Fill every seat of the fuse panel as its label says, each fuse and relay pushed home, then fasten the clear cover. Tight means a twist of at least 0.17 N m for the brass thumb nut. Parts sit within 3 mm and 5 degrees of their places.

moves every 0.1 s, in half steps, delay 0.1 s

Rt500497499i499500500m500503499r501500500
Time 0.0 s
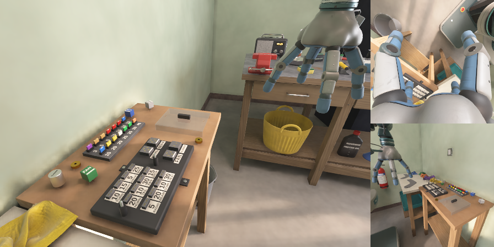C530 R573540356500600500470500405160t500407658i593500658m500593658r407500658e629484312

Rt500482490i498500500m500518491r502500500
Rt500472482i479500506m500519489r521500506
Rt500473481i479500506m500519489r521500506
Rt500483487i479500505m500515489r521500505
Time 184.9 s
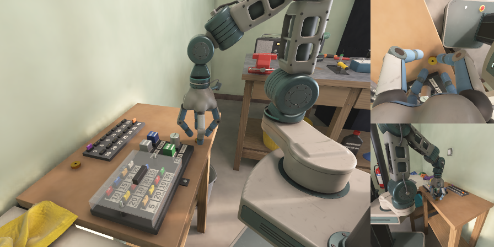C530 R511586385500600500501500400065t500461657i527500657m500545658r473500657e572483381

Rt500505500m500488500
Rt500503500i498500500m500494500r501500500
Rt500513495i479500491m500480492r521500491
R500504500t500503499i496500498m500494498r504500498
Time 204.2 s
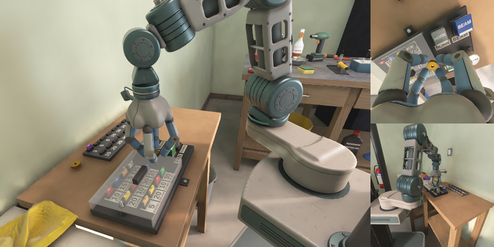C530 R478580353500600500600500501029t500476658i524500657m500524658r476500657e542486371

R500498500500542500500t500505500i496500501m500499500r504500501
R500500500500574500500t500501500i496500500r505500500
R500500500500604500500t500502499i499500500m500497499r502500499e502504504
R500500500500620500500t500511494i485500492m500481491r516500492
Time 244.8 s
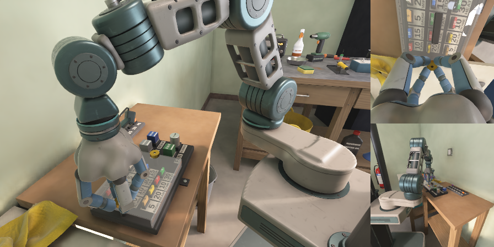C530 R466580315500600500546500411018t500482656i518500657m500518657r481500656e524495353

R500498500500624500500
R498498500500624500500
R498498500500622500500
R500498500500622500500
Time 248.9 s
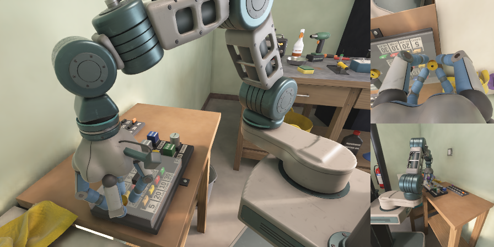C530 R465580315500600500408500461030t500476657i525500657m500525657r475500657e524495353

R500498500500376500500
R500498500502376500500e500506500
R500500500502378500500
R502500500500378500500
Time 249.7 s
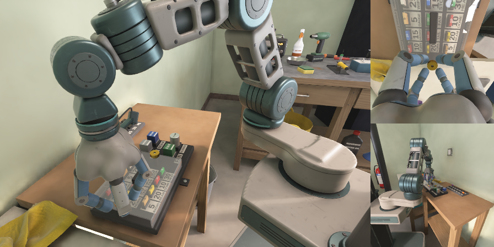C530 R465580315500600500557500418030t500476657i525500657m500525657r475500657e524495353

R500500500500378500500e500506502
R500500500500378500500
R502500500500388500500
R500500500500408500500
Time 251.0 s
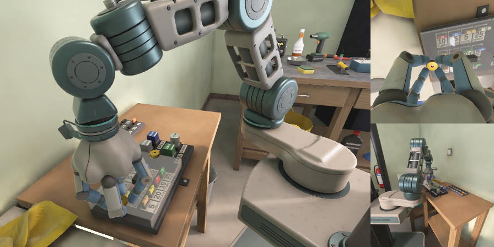C530 R465580315500600500596500528024t500479657i522500657m500522657r478500657e524496353

R500498500500540500500t500499500i496500500m500498500r503500501
R500500500500574500500i498500500m500501500r499500500
R500500500500604500500t500510495i486500493m500485492r513500493
R502500500500620502500t500520489i472500482m500470482r528500483
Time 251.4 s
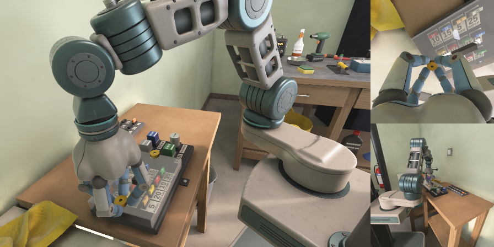C530 R465580315500600500599500489024t500479657i520500658m500521658r478500658e524495353

R500500498500622502500t500526484i462500472m500461472r538500473e502504502
R500498498500622500500t500524485i464500474r537500474
R500498498500622500500
R500498498500622500500
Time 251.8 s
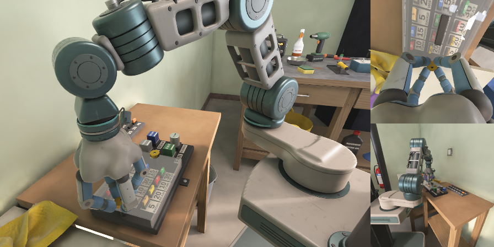C530 R466580315500600500555500416018t500483655i517500656m500519657r480500656e524496353

R498498498500622500500
R498498498500622500500
R498498498500624500500
R498498498500624502500e500504500
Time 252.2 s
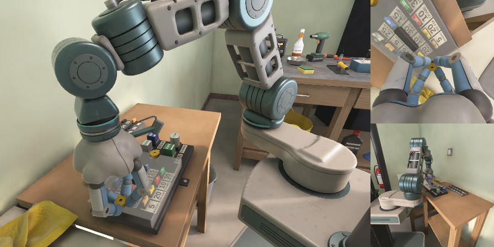C530 R466580315500600500470500405018t500482655i517500656m500519657r480500656e524495353

R496498500500622500500
R496498500500622500500
R496498500500624500500
R498498502500624500500
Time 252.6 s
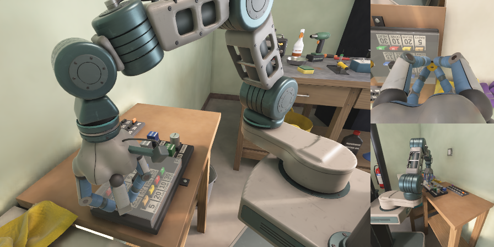C530 R466580315500600500407500462018t500482655i517500656m500519657r480500656e524496353

R498498504500622500500e500504504
R498498504500622500500
R498498504500624500500
R498498504500624500500
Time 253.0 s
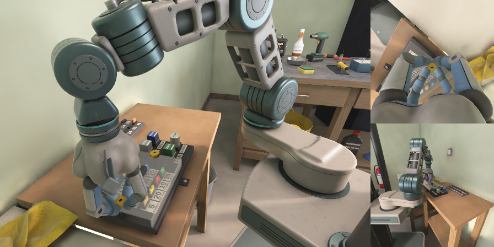C530 R466580315500600500412500548018t500482655i517500656m500519657r480500656e524496353

R500498504500624500500
R500498504500622500500
R500498504500622500500e500504504
R502498504500624500500
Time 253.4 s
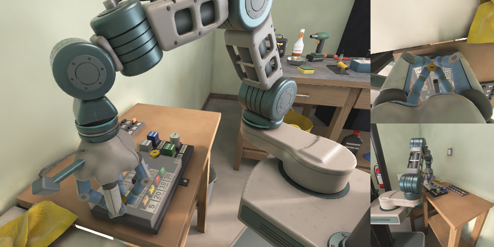C530 R465580315500600500481500598018t500482655i517500656m500519657r480500656e524495352

R502498504500620500500t500523487i466501475r537501474
R502498502500602500500
R502498502500578500500
R502498502500544500500
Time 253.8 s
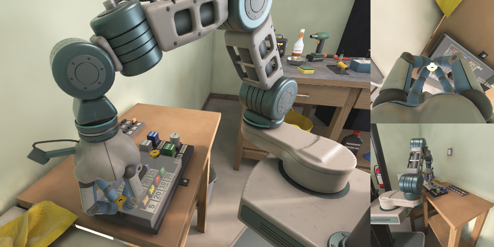C530 R465580315500600500557500582018t500482656i517500656m500519657r480500656e524496353

R504498500500516500500
Ri466501475m499462473r537501474
Ri466501475m499462473r537501474
Ri466501475m499462473r537501474
Rt500512494i481501490m500479489r520501489
R502498500500494500500t500500499i499500500m500500499r499500500
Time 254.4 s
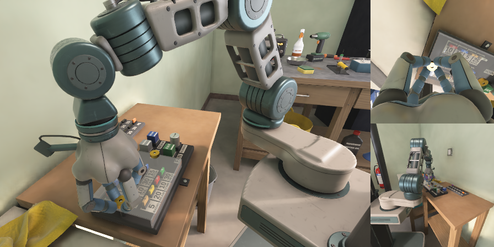C530 R465580315500600500567500574018t500482656i517500656m500519657r480500656e524496353

R502498500500486500500t500498500i502500500m500502500r498500500
R502498500500476500500t500497500i503500500m500503500r497500500
R502500500500450500500i502500499
R502500500500414500500
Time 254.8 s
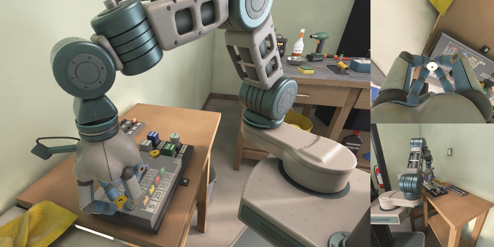C530 R465580315500600500557500582024t500479656i521500657m500522657r477500657e524495353

R500500502500388500500i500500499r501500500
R500500502500378500500r501500500e500506504
R500500500500376500500
R500500500500378498500
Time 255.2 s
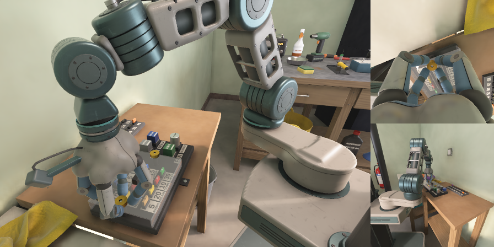C530 R465580315500600500481500598026t500478656i521500656m500523657r477500657e524496353

R500498500500378498500
R500500500500376500500
R500500502500376500500i501500500m500501500r499500500
R500500500500378500500
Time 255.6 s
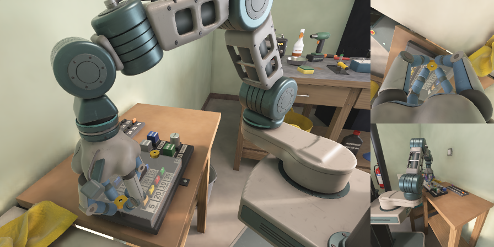C530 R465580315500600500412500547026t500478656i521500656m500523657r478500657e524496353

R500500500500378500500
R500500500500376500500e500504502
R500500500500376500500
R500500500500376500500
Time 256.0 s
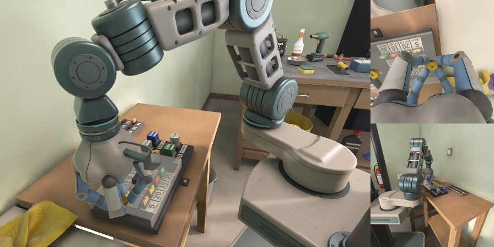C530 R465580315500600500408500461026t500478656i522500656m500524657r477500657e524496353

R500498500500378500500
R500500500500378500500t500498501i501500501
R500500500500376500500
R500500500500376500500t500498501i502500501m500501500r499500501
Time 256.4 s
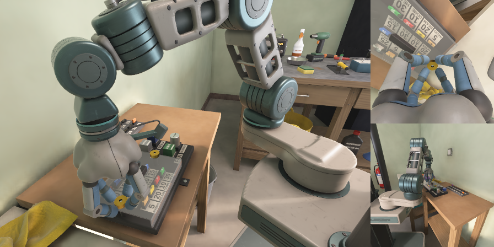C530 R465580315500600500472500404027t500477657i523500657m500524657r477500657e524495353

R502500500500376500500e500506500
R502500500500378500500t500499500
R500500500500378500500r499500500
R500500500500376500500t500499500
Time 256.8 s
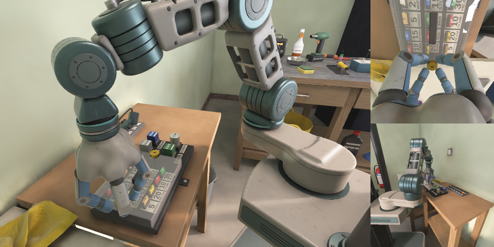C530 R465580315500600500557500418030t500476657i524500657m500525657r476500657e524496353

R500500500500376500500i501500500
R500500500500378502500
R500500500500388502500
R500500500500408500500
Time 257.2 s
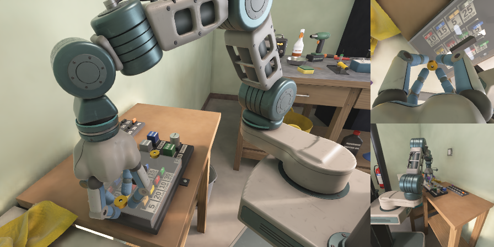C530 R465580315500600500600500492030t500475657i525500657m500525657r475500657e524496353

R500500500500438500500
R500500500500470500500
hold
hold
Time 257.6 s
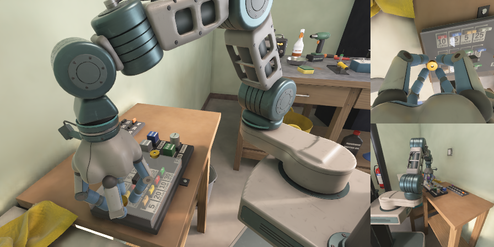C530 R466580315500600500595500530030t500475657i525500657m500525657r475500657e524495353

hold
R500498500500502500500t500504500i496500500m500496500r504500500
R500498500500506500500
R500498500500520500500t500504500i496500500m500496500r504500500
R500500500500542500500t500504500i496500500m500496500r504500500
R500500500500576500500t500504500i496500500m500496500r504500500e500506502
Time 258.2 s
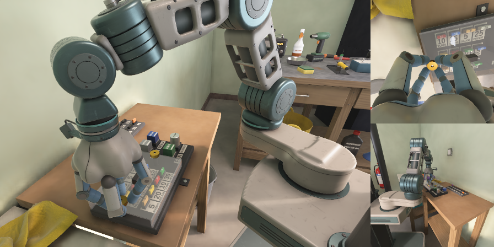C530 R465580315500600500597500523023t500479657i522500657m500521657r478500657e524495353

R500500500500604500500t500501500i499500500m500499500r501500500
R500500500500618500500t500509495i485500492m500484492r515500492
R500502500500622500500t500519488i471500481m500470481r529500481
R500500500500622500500t500525483i462500472m500462472r538500472
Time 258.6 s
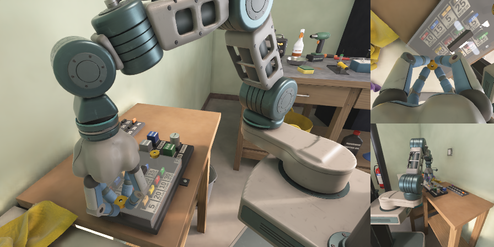C530 R465580315500600500591500458021t500481657i520500657m500520658r480500657e524496353

R500498500500622500500t500524485i463500474r536500474
R500498500500622500500i464500474e500504502
R500498500500624500500
R500498500500624500500m500464474
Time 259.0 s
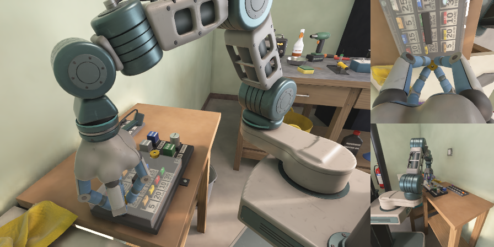C530 R465580315500600500525500403018t500482656i519500656m500519657r482500656e524496353

R500498500500622500500
R500498500500622500500
R500498500500622500500
R500498500500622500500e498504500
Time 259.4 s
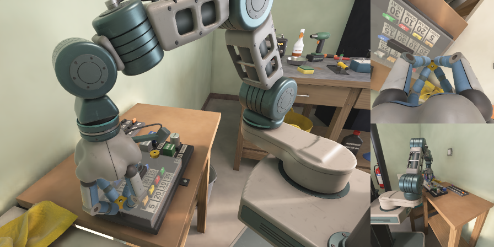C530 R465580315500600500441500419018t500482656i519500656m500519657r482500656e524495353

R500498500500622500500
R500498500500622500500
R498498500500624500500
R498498500500624500500
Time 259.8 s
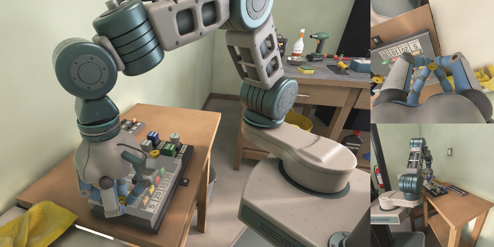C530 R466580315500600500400500494018t500482656i519500656m500519657r482500656e524496353

R500498500500622500500
R498498500500622500500e500504502
R498498500500620500500
R500498500500602500500
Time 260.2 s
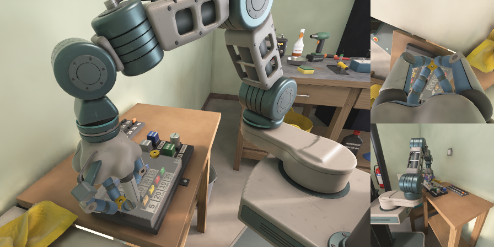C530 R466580315500600501432500573018t500482656i518500656m500519657r482500656e524496352

R500498500500578500500
R500498500500546500500
hold
hold
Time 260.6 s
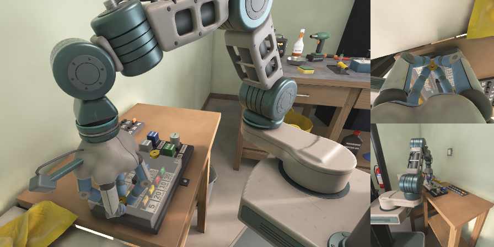C530 R466580315500600501482500598018t500482656i519500656m500519657r482500656e524496352

hold
Rt500512494i480500489m500480489r520500489
R500496502t500499500i499500500m500501500r499500500
R500488502t500498500i502500500m500502500r498500500
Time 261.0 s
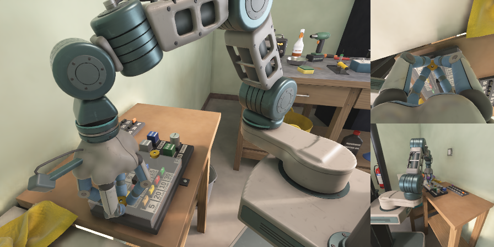C530 R466580315500600501483499599019t500481656i519500656m500519657r481500657e524496352

R500476502t500496500i504500500m500504500r496500500
R502450502t500490500i511500500m500511500r490500500
R508428501t500477501i523500500m500523500r477500500
R518410502
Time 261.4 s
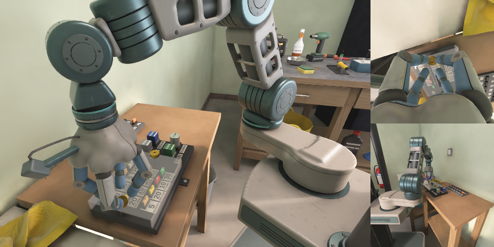C530 R466573315500600500484500599034t500473656i526500657m500527657r474500657e525494353

R529400505500500500500i514500500m500514500
R539398507t500495500r494500500
R545406509
R539424509
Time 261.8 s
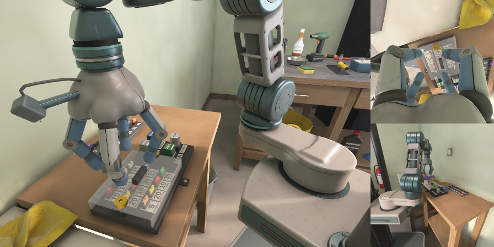C530 R472552317500600500484500599069t500456657i543500657m500544657r457500657e531489357

R531444506
R516470502
Re502508498
R500500500
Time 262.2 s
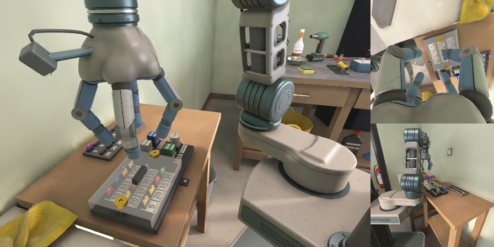C530 R478542318500600500484500599069t500456657i544500657m500544657r456500657e536487359

hold
hold
hold
hold
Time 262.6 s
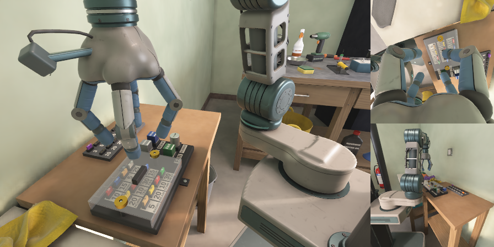C530 R478543318500600500484500599069t500456657i544500657m500544657r456500657e536487359

hold
hold
hold
hold
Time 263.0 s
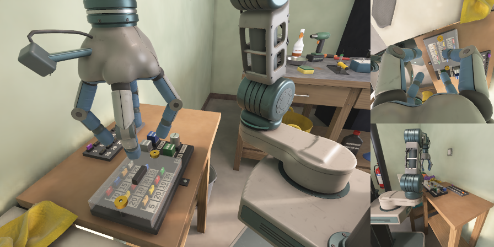C530 R478543318500600500484500599069t500456657i544500657m500544657r456500657e536487359

done
